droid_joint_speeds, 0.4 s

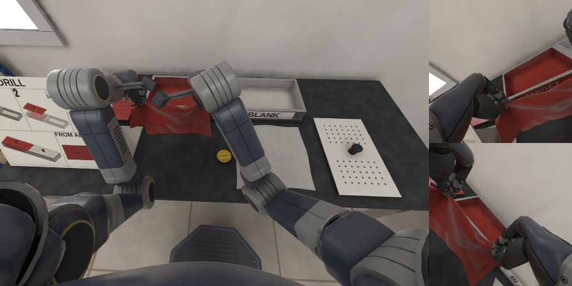R joints -32 44 -13 101 -12 -98 17, 489 87 194, 23 4 -97, 91 35 23, 0, tips 16 31 123, 22 44 123, 4 45 125, -12 47 122, -28 49 109. L joints 10 33 0 125 1 -108 3, 479 263 194, 23 1 -97, -95 -20 -23, 0, tips 16 -40 124, 24 -50 126, 4 -49 125, -13 -47 121, -28 -49 109. Torso joints 526. Base. Head 5 57. Camera 102 7 573, 53 5 -84, 9 -100 0

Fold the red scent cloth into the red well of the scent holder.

[0.15, 0.34, 0.09, -0.45, 0.19, 0.31, -0.25, 1.00, 0.000, 0.000, 0.000, 0.000, 0.000, 0.000, 0.000, 0.000, 0.000, 0.000, 0.000, 0.000, 0.000, 0.000, 0.000, -0.05, 0.39, -0.02, -0.52, -0.04, 0.27, 0.07, 1.00, 0.000, 0.000, 0.000, 0.000, 0.000, 0.000, 0.000, 0.000, 0.000, 0.000, 0.000, 0.000, 0.000, 0.000, 0.000, 0.000, 0.000, 0.000, 0.000, 0.00, 0.00]
